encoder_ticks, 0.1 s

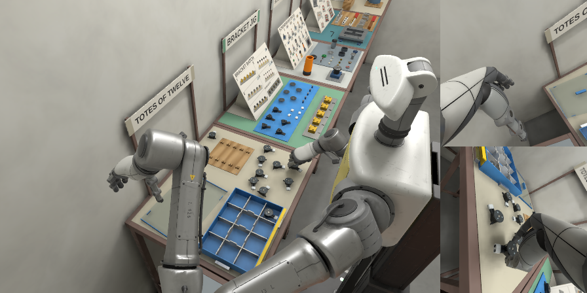R joints -32 68 -38 129 -33 -32 46, 298 -356 45, 28 -28 -92, 77 64 4, 20, tips 15 26 134, 16 77 135, 7 47 73, -11 44 65. L joints 56 66 -22 125 67 -102 57, 601 305 490, 0 0 -100, -100 0 0, 104, tips 9 10 133, 25 -112 135, 6 -113 135, -11 -113 131. Torso joints 831. Base. Camera 185 668 1133, 32 -64 -70, -91 -41 -3
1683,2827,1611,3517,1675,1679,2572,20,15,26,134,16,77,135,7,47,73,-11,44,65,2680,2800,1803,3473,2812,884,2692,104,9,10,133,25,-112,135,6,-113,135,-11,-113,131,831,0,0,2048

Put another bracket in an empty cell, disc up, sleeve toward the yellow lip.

1716,2872,1579,3597,1715,1611,2555,5,14,30,133,16,73,134,7,47,74,-11,44,65,2680,2799,1802,3473,2812,884,2691,104,9,10,133,25,-112,135,6,-113,135,-11,-113,131,831,0,0,2048
